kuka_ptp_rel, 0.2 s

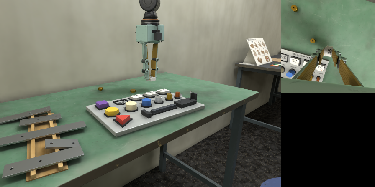R joints 53 44 90 -1 46 32, 539 -682 938, -2 0 -100, -100 -9 2, 37. Torso joints 107. Base. Camera 1178 78 1153, -58 -76 -31, -80 61 0

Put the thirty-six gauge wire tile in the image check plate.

PTP_REL {A1 -3.45, A2 0.86, A3 -2.07, A4 0.21, A5 0.94, A6 -13.24}
GRIP(25.0)
